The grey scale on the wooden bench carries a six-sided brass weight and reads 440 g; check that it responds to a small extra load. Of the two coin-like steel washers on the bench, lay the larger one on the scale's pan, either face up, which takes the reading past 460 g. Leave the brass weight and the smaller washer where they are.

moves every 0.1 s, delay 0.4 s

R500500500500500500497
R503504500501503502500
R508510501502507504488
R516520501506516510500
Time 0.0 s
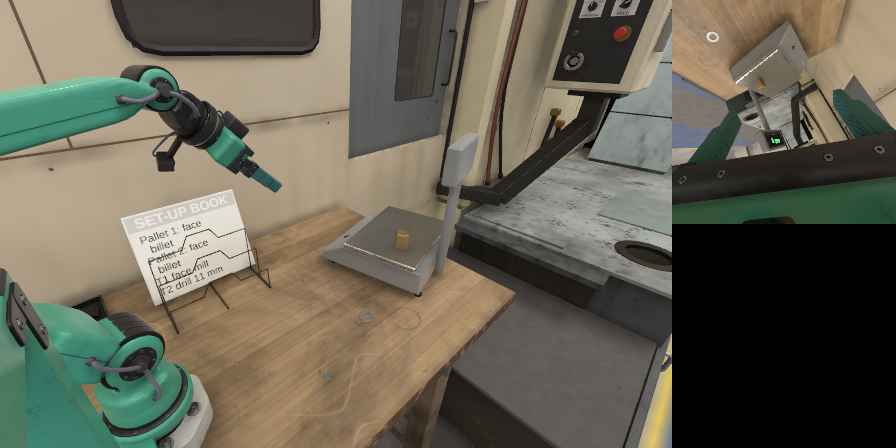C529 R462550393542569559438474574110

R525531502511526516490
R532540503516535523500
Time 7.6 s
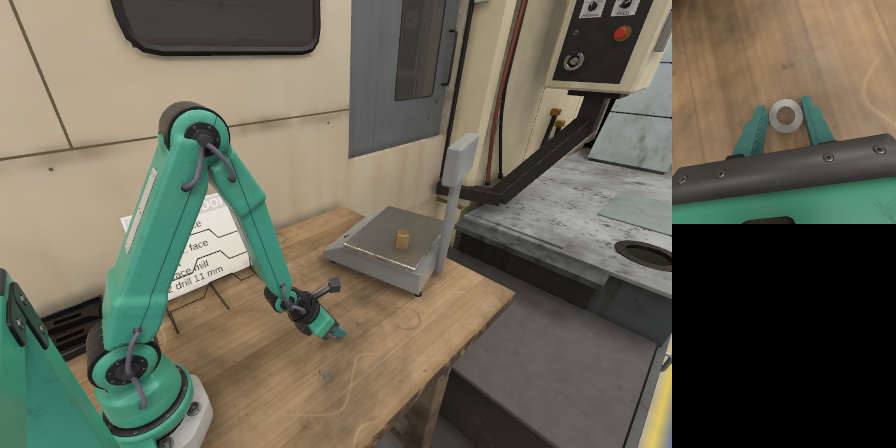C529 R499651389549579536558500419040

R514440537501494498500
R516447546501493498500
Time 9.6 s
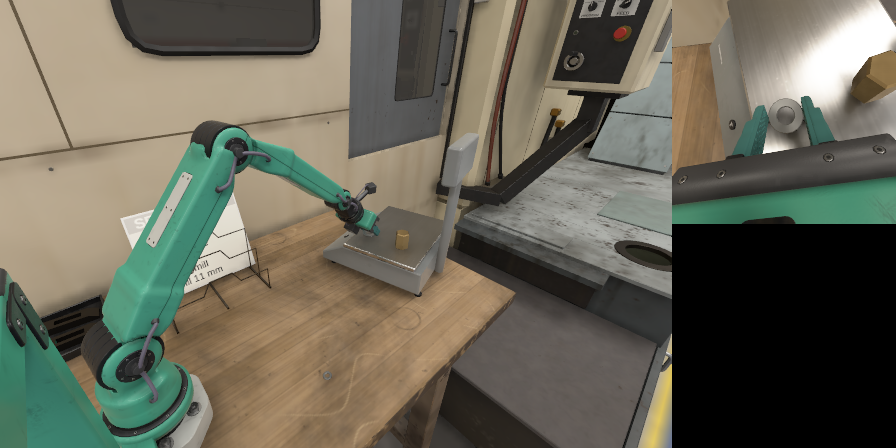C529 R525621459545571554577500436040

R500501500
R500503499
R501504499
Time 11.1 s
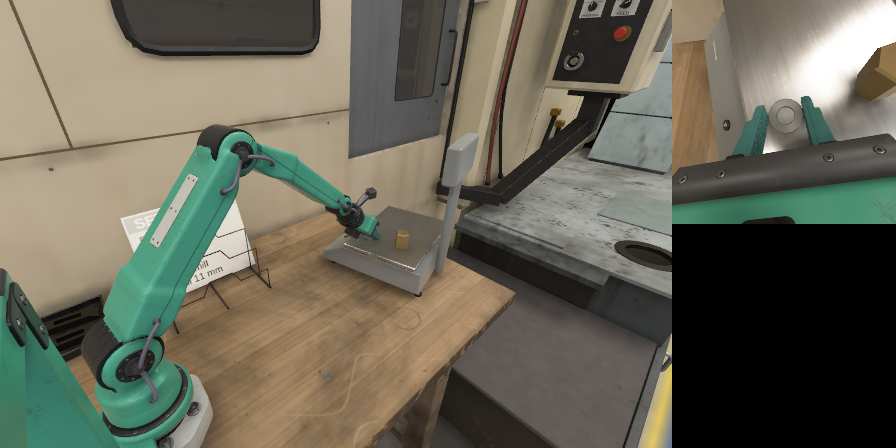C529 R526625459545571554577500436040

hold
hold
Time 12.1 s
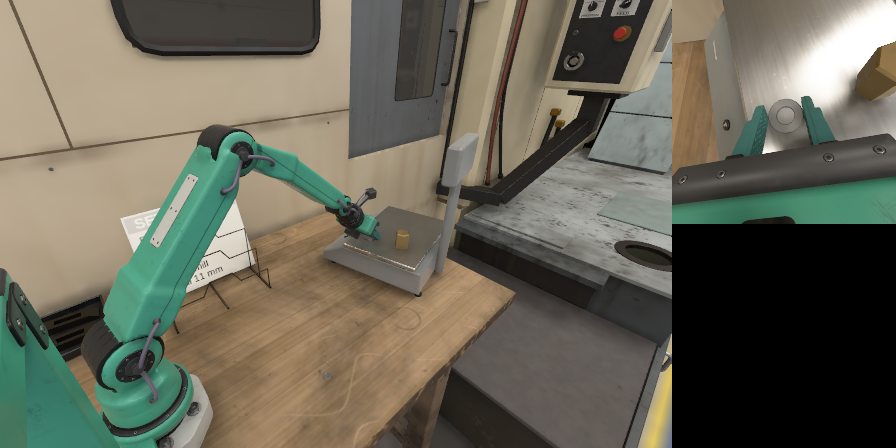C529 R526625459545571554577500436050

R497475496
R493465492
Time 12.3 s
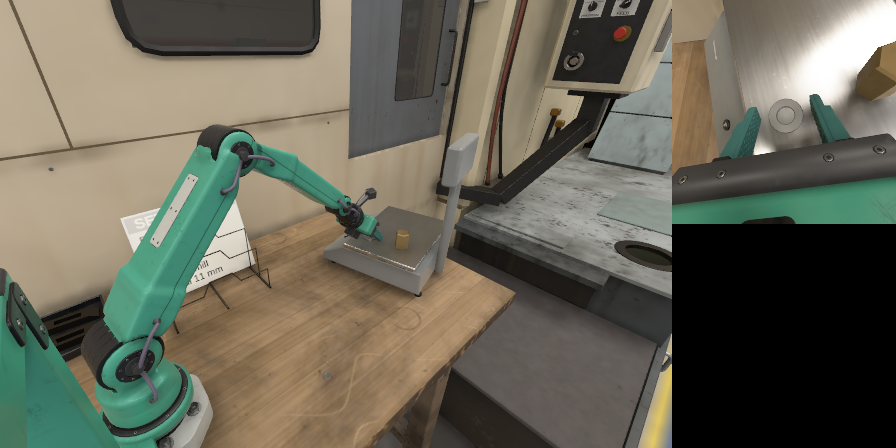C529 R526625459545571554577500436059

R488457486
R483455480
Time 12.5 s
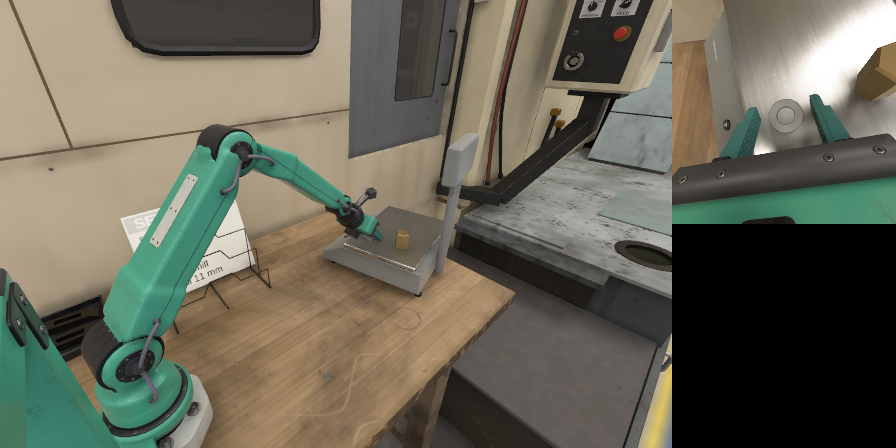C529 R526624459545571554577500436059

R480458476
R481465477500500499500
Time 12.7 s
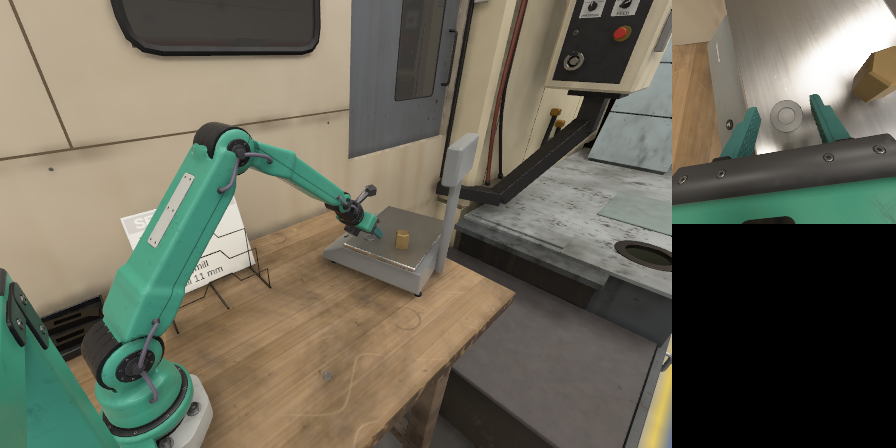C529 R525621458545571554577500436059

R485475481
R490484487
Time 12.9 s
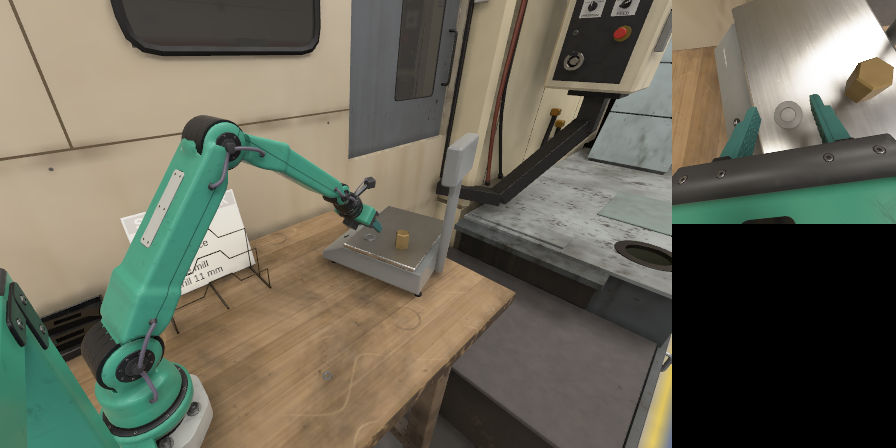C529 R524614456545571554577500436059

R494492493500500500500
hold
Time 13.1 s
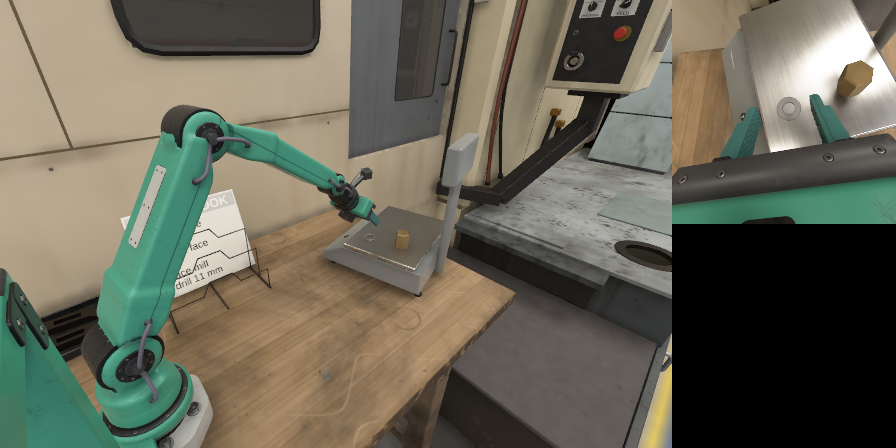C529 R520607452545571554577500436059

hold
hold
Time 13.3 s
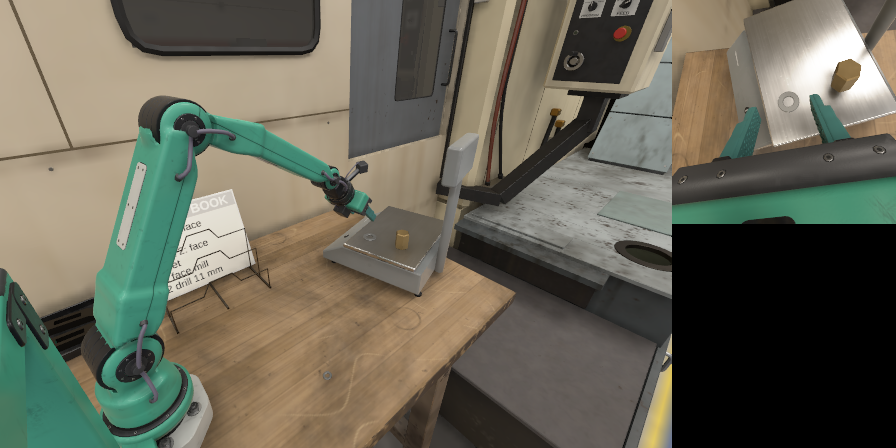C529 R518602449546570555577500436059

hold
hold
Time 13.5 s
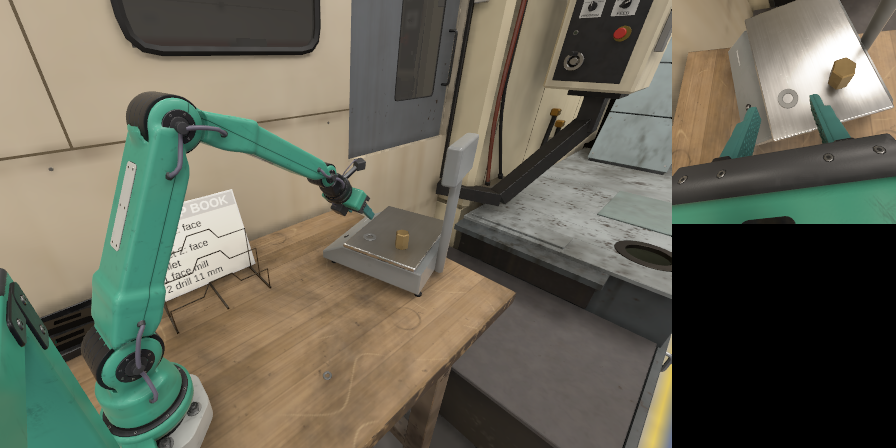C529 R516600447546570554577499436059

hold
hold
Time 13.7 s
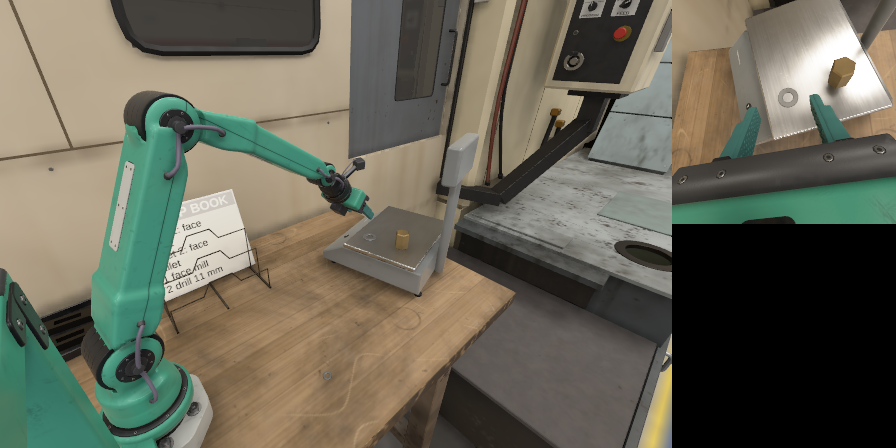C529 R516600447546570555577500436059

hold
hold
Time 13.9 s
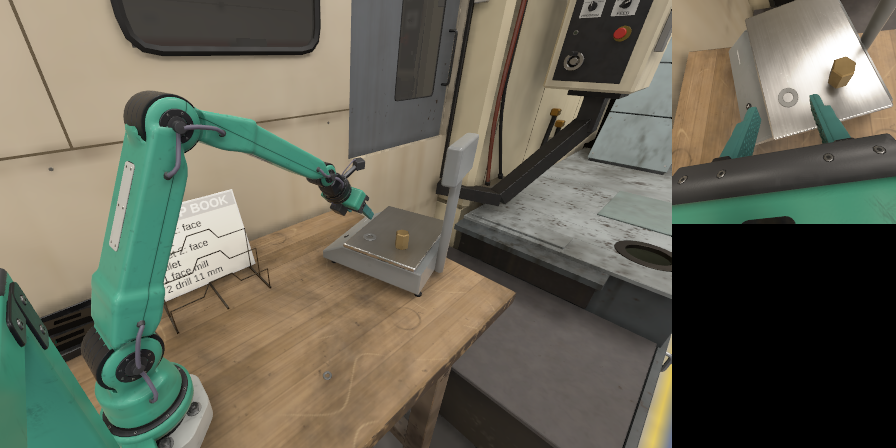C529 R516600447546570555577500436059

hold
hold
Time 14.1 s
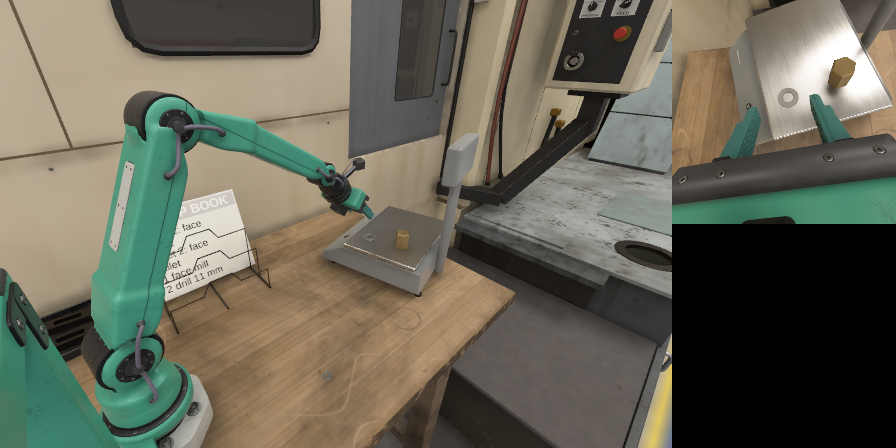C529 R516600447546570555577500436059

hold
hold
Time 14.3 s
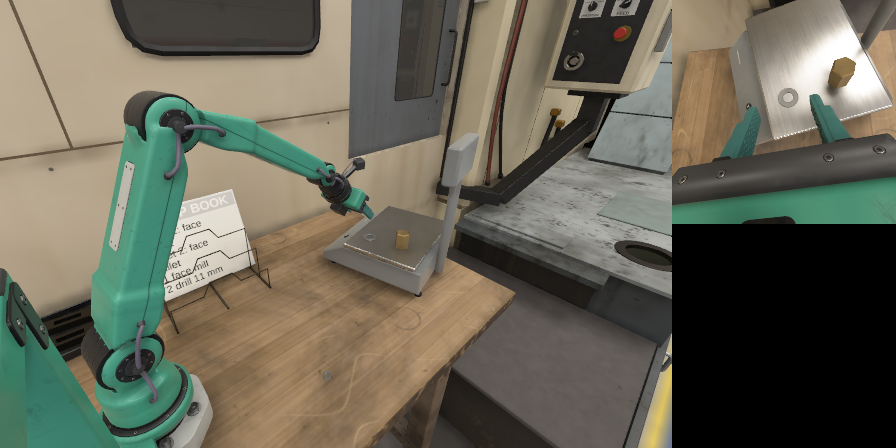C529 R516600447546570555577500436059

done
